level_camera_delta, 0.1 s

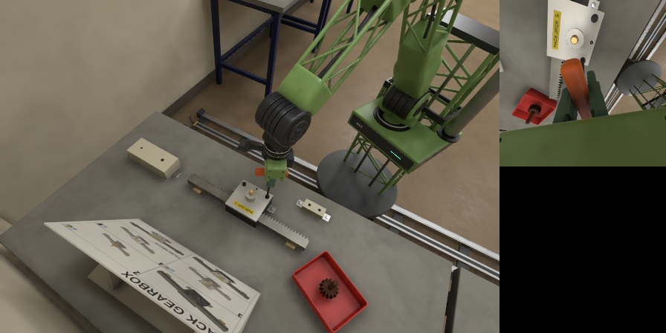R 84 628 408, -1 100 0, 3 0 100, 17. Base. Camera 763, 3 81 59, 100 -4 0

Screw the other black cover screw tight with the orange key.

R500499501500461500483 B500500500
